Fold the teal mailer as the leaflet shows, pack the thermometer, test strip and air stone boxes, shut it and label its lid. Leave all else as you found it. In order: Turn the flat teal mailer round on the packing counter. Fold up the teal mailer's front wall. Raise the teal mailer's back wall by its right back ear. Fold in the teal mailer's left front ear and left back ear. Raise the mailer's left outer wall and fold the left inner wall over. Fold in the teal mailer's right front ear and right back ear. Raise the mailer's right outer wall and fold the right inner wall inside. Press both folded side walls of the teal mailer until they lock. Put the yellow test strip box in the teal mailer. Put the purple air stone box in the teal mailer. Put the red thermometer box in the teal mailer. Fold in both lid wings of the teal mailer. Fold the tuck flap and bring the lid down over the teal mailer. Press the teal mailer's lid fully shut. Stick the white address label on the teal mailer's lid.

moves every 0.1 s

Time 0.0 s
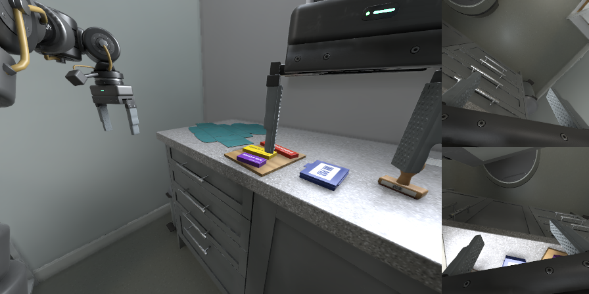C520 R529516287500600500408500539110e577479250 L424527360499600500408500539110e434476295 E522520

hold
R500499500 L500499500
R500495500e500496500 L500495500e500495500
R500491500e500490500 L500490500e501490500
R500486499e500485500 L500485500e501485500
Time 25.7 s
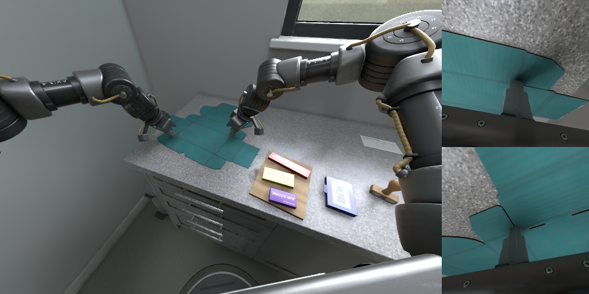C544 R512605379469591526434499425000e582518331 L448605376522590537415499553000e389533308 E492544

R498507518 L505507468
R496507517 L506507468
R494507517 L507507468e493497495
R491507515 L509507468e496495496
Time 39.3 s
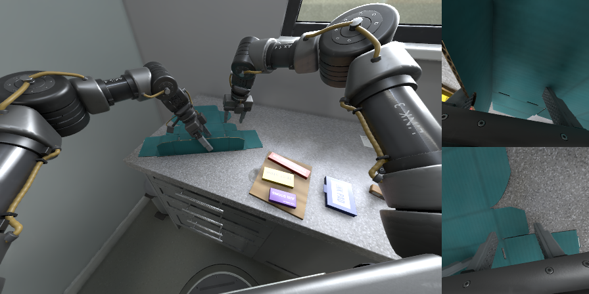C544 R514597393489597520599509509060e560516332 L489603365552585494489514598094e415536319 E492544

R499512503
R498521503
R498524502
R497519503
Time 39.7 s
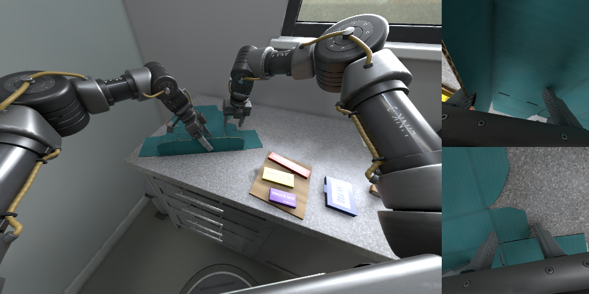C544 R513603393489597520599509510060e560519334 L489603365552585494489514598094e415536319 E492544

R497514503
R497510503
R495507502
R492505502
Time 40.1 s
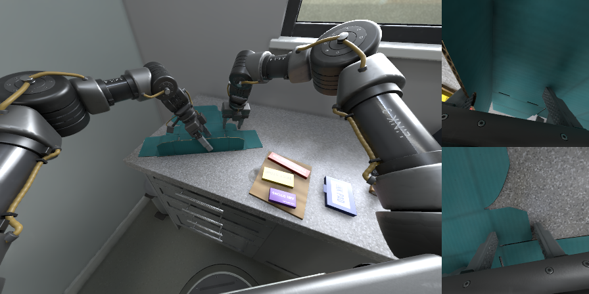C544 R512605393490597521599508509061e559521335 L489603365551586494489514598094e415536319 E492544

R491503502
R493501502499499501500
R496498503
R496495503
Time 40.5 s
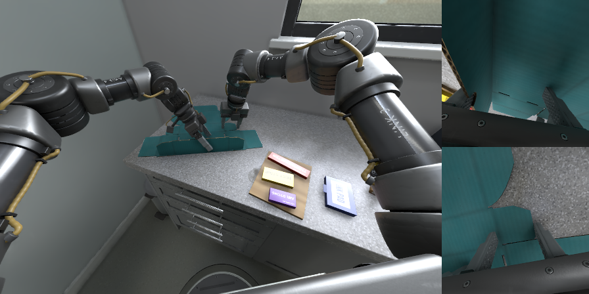C544 R511605393490597520599508510060e558521334 L489603365551586494489514598094e414536319 E492544

R496494502
R496495502
R495495502
R495495502
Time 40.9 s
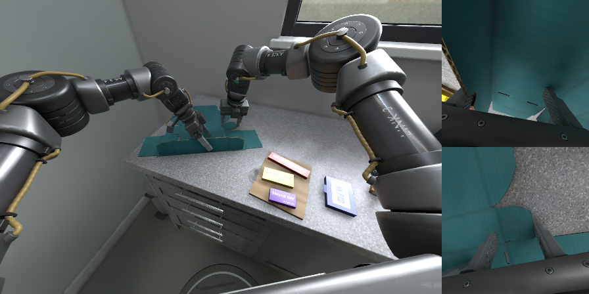C544 R510601393490597520599508510061e557519333 L488603365551586494489514598095e414536319 E492544

R494495502
R494495502
R493495502
R494496502
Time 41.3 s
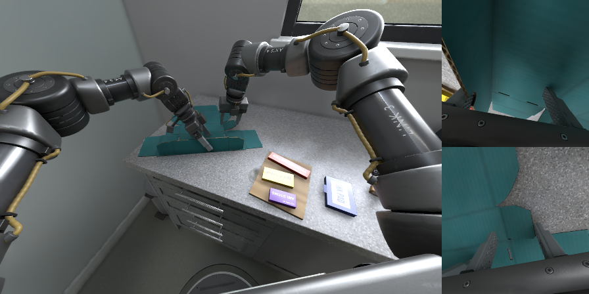C544 R509598393490597520599508510061e556518333 L489603365551586494489514598095e415536319 E492544

R500501502499500502500
R506507504499500503500
R509516512499500505500
R508521520499500507500
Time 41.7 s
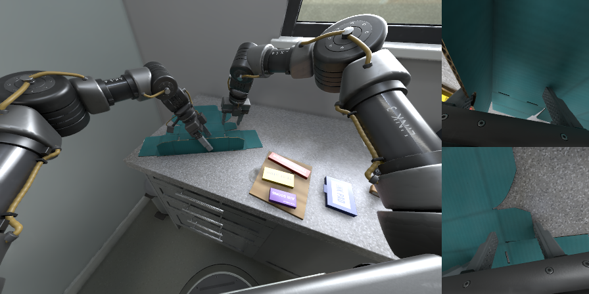C544 R512601395486597520599513510060e560519334 L489603365551586494489513598095e415536319 E492544

R504518520499500507500
R500510514499500506500
R495503507500500504500
R492502504500500503500
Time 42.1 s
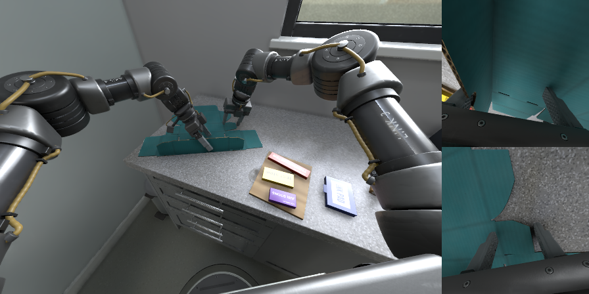C544 R511604399479596519598520510060e562524336 L489603365551586494489513598095e415536319 E492544

R491497503499500503500
R492491502499500503500
R492486502
R489484502
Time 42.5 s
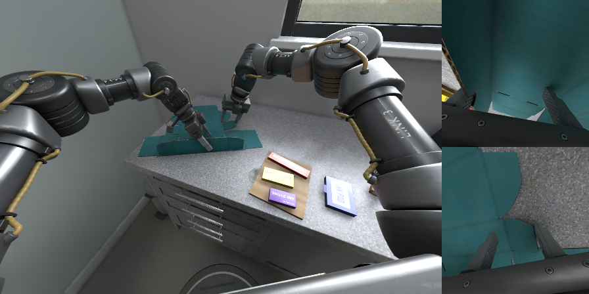C544 R509599399476595519597522509060e561523335 L488603365551586494489513598095e414536319 E492544

R486487501500499498500
R483490501500499496495
R483497501500500494500
R485502501501500492495
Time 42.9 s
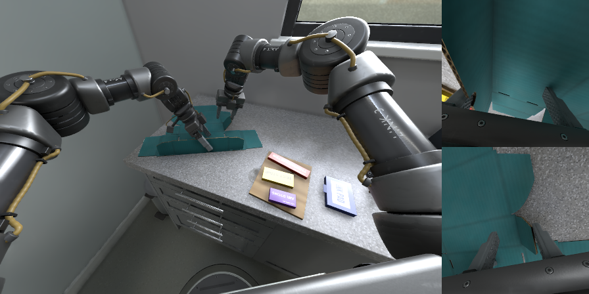C544 R504595398483597519598516510053e553520334 L489603365551586494489513598095e415536319 E492544

R490508502501500490495
R495510503501500489495
R501508502500500491495e476509498
R506504501500500493495
